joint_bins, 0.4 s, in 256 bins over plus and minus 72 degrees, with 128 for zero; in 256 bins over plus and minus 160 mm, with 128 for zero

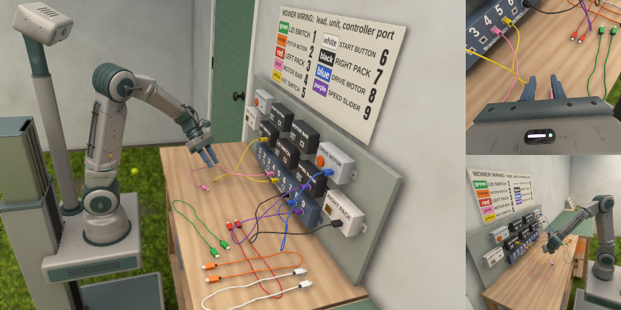R joints -1 8 36 122 -55 62 117, 469 104 944, 44 -50 -74, -74 -67 0, 30. Torso joints 374. Base. Camera 197 -908 1562, 29 83 -48, 95 -29 7

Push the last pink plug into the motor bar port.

125 132 138 138 127 133 151 69 128 128 128 128
